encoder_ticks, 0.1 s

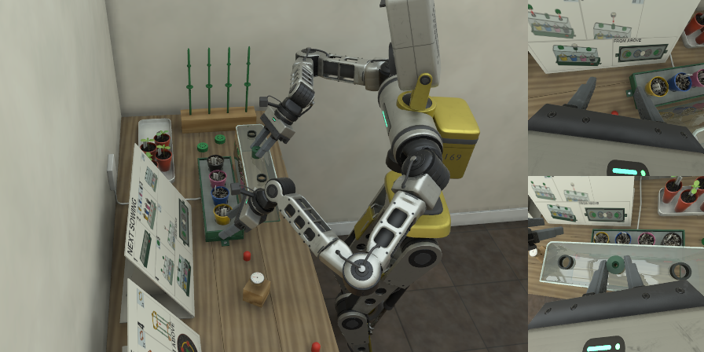R joints 77 35 -76 123 -129 81 60, 456 -42 231, 56 27 -78, 43 -91 0, 29. L joints 47 49 -51 113 -140 72 42, 529 198 157, 63 -13 -77, -20 -98 0, 68. Torso joints 441. Base. Camera 478 1229 1231, -3 -76 -65, -100 -1 5
2926,2449,1180,3447,582,2972,2732,29,2579,2603,1464,3334,457,2870,2521,68,441,0,0,2048

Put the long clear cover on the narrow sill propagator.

2960,2444,1212,3342,642,2944,2638,0,2579,2603,1464,3333,457,2870,2521,68,441,0,0,2048
